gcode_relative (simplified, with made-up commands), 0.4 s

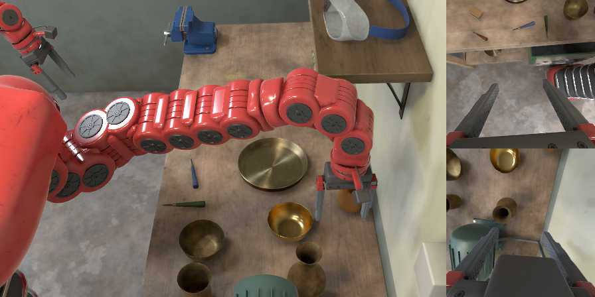R 123 -744 1211, 0 0 -100, 0 -100 0, 80. L 594 -74 1214, -2 -39 -92, -100 4 1, 80. Camera -512 -567 2062, 70 5 -71, 0 -100 -7

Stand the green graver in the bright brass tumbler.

T1 G91 G1 X-0.5 Y-9.5 Z-15.8 A-1.1 B-1.8 C-2.5 S40.0
T2 G91 G1 X0.3 Y0.3 Z-0.1
